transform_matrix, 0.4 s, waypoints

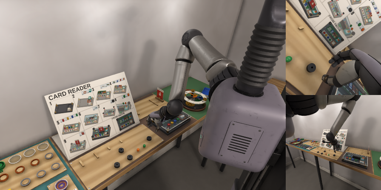R 330 -270 66, 0 -1 -100, 87 -49 1, 31, tips 12 17 104, 20 62 106, 5 61 105, -8 34 56. Base. Camera 170 487 724, 25 -82 -52, -94 -32 6
matrix: 0.490 0.872 0.002 0.330 0.872 -0.490 -0.014 -0.270 -0.011 0.009 -1.000 0.066; gripper: 0.031; thumb: 0.012 0.017 0.104; index: 0.020 0.062 0.106; middle: 0.005 0.061 0.105; ring: -0.008 0.034 0.056
base: 0.000 0.000 0.000

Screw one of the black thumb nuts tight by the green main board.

matrix: 0.485 0.875 -0.002 0.341 0.875 -0.485 0.001 -0.246 0.000 -0.002 -1.000 0.037; gripper: 0.032; thumb: 0.013 0.017 0.104; middle: 0.005 0.062 0.105
